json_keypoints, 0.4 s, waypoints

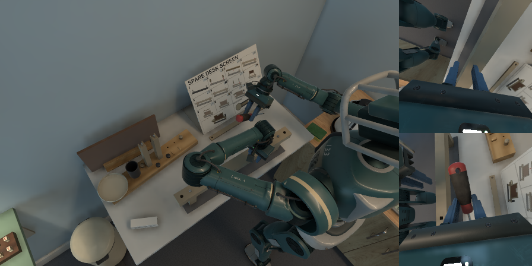R 471 22 206, -18 59 -79, 98 9 -15, 29. L 316 110 168, 0 0 -100, 98 20 0, 30. Base. Camera 22 588 1220, 42 -29 -86, -56 -83 0
{"right": {"points": [491.7, -49.0, 300.5, 446.8, 19.9, 209.7, 494.7, 24.4, 202.5]}, "left": {"points": [316.3, 110.8, 287.8, 340.6, 115.3, 167.8, 291.4, 105.4, 167.9]}, "base": [0.0, 0.0, 0.000]}

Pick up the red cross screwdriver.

{"right": {"points": [491.7, -49.0, 300.9, 460.6, 21.1, 208.0, 480.9, 23.0, 205.0]}, "left": {"points": [366.9, 144.2, 305.8, 381.2, 136.6, 180.9, 318.0, 98.3, 199.3]}, "base": [0.0, 0.3, 0.000]}
